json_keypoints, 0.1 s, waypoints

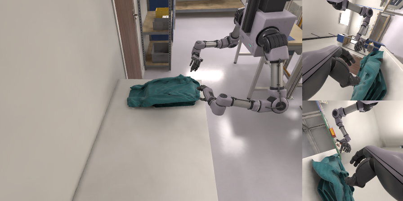R 382 -156 931, 51 65 -57, -24 74 63, 44, tips 15 17 125, 23 76 125, 5 76 125, -13 76 121, -34 77 109. L 385 153 931, 50 -64 -58, 24 74 -62, 44, tips 15 -18 124, 23 -77 125, 5 -77 125, -13 -76 122, -34 -77 109. Base. Camera 711 1218 1868, 2 -74 -67, -100 3 -6
{"right": {"points": [321.3, -233.8, 999.0, 390.2, -179.9, 910.9, 374.6, -132.5, 951.0], "thumb": [15.2, 17.1, 124.6], "index": [23.1, 76.2, 125.3], "middle": [5.0, 76.1, 125.5], "ring": [-13.4, 76.1, 121.2], "little": [-34.3, 76.8, 109.2]}, "left": {"points": [324.4, 230.9, 999.8, 392.4, 177.3, 910.8, 377.1, 129.7, 950.8], "thumb": [15.3, -17.6, 124.1], "index": [23.2, -76.5, 125.1], "middle": [5.0, -76.7, 125.0], "ring": [-13.4, -76.4, 121.6], "little": [-34.3, -76.9, 109.1]}, "base": [0.0, 0.0, 0.000]}

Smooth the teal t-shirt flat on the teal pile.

{"right": {"points": [328.6, -236.3, 1035.9, 387.8, -194.4, 935.1, 382.0, -143.4, 973.1], "thumb": [15.4, 16.7, 124.4], "index": [23.2, 76.0, 125.2], "middle": [5.0, 76.0, 125.5], "little": [-34.5, 76.9, 109.2]}, "left": {"points": [332.9, 233.0, 1037.0, 391.0, 192.1, 935.1, 385.6, 140.5, 973.0], "thumb": [15.0, -16.7, 124.5], "index": [23.6, -77.2, 125.3], "middle": [5.0, -76.8, 124.8], "ring": [-13.3, -76.4, 121.6], "little": [-34.1, -77.0, 109.1]}, "base": [-0.5, 0.0, 0.000]}
